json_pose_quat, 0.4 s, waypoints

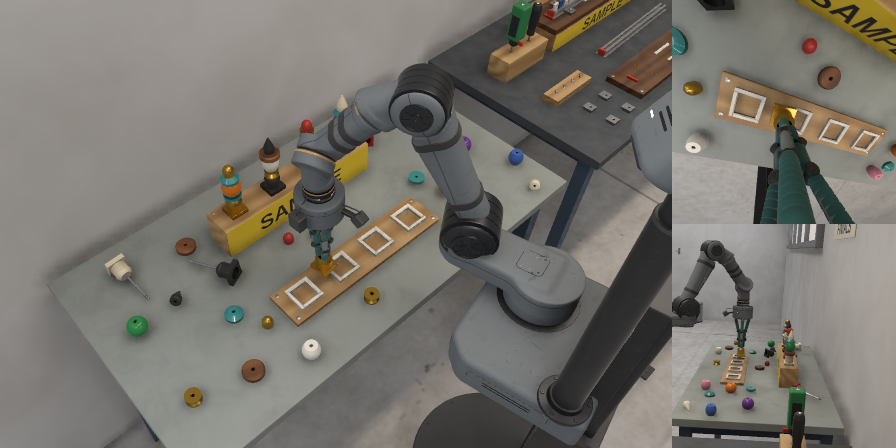R 494 92 947, 0 -5 -100, 78 -63 3, 5. Base. Camera -16 763 2027, 38 -53 -76, -82 -58 0
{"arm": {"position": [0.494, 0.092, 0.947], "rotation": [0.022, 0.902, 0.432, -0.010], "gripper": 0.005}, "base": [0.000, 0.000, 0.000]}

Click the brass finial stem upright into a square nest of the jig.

{"arm": {"position": [0.499, 0.157, 0.939], "rotation": [0.000, 0.915, 0.403, 0.001], "gripper": 0.000}}
